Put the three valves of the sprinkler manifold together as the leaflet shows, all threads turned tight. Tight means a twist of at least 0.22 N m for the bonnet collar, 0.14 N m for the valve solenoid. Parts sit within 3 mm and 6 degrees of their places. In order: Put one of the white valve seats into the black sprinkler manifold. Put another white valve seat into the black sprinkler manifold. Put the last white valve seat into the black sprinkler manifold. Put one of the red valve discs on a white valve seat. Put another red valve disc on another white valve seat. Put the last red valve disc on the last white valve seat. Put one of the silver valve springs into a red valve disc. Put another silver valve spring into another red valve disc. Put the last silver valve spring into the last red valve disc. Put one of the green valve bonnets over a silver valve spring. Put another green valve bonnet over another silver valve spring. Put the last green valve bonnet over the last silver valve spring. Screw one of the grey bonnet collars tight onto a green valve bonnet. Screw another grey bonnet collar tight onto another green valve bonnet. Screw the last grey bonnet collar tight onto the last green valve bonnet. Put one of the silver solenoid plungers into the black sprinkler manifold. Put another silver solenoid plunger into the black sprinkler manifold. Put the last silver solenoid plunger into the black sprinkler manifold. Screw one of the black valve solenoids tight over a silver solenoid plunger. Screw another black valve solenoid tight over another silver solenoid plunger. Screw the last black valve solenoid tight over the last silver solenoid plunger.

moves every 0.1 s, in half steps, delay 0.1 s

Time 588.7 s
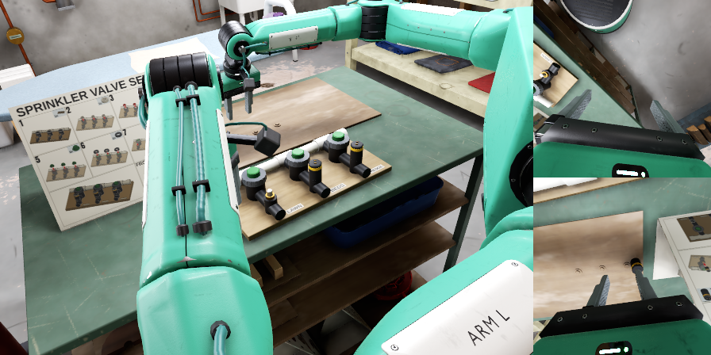C537 R472631496489598515418500443048e567578516 L475599354500600500460500408110e495561265

R477512508505432507500
R479514506503432506500
R482518504503434506500
R484520502503444506500
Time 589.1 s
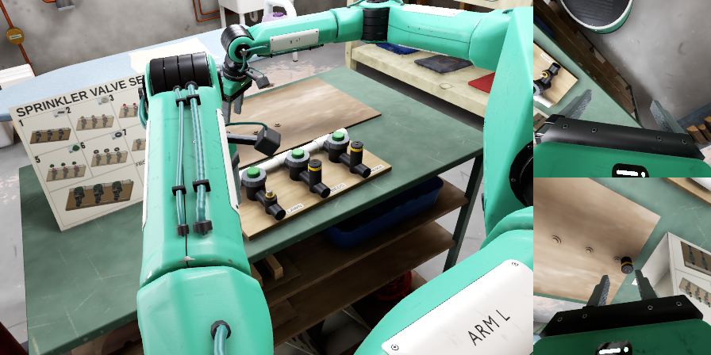C537 R466634498479597510457500410048e568580517 L475599354500600500460500408110e495561265

R486520501501454506500
R490520501500470504500
R494518501500484502500
R496512500500492500500
